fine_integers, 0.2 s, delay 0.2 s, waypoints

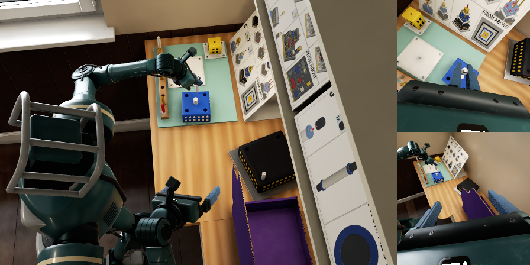R 364 -61 516, 46 69 -56, 89 -32 33, 110. L 408 518 190, 54 22 -81, 37 -93 -1, 12. Base. Camera 357 -547 1623, 2 51 -86, 100 -7 -1
36408,-6107,51587,-19636,-16384,-13053,11000,40839,51766,19048,-28245,-5450,-9096,1176,0,0,0

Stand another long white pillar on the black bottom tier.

36415,-6108,51585,-19626,-16385,-13050,11000,48342,44754,18831,-28589,-4652,-9296,871,13,-37,-2
